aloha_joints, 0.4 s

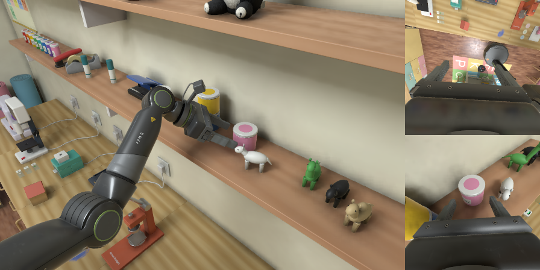R joints 73 6 50 -32 -83 48, 821 -255 606, 62 -57 -54, -68 -73 0, 80. L joints -5 136 72 136 -98 -14, 396 564 770, 0 0 -100, 0 -100 0, 110. Torso joints 916. Camera 320 -597 1034, 62 53 -58, 64 -77 -3
[-0.094, 2.376, 1.249, 2.372, -1.710, -0.246, 1.00, 1.268, 0.101, 0.871, -0.565, -1.451, 0.833, 0.73, 0.916]

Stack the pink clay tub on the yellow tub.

[-0.091, 2.373, 1.248, 2.369, -1.712, -0.247, 1.00, 1.349, 0.155, 0.622, -0.522, -1.285, 0.886, 0.55, 0.916]
